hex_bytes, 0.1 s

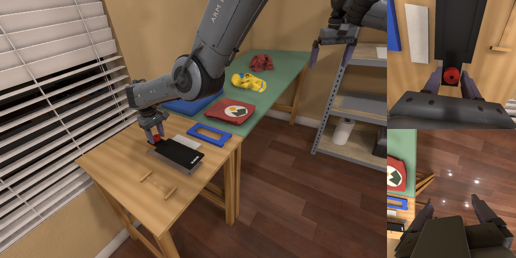R 472 278 711, 0 100 0, 97 0 -24, 94. L -226 491 647, 1 100 0, -67 1 -74, 46. Base. Camera 575, -7 58 81, 99 12 0

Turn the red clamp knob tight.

80080080080080080000080680780180881852382B800800800
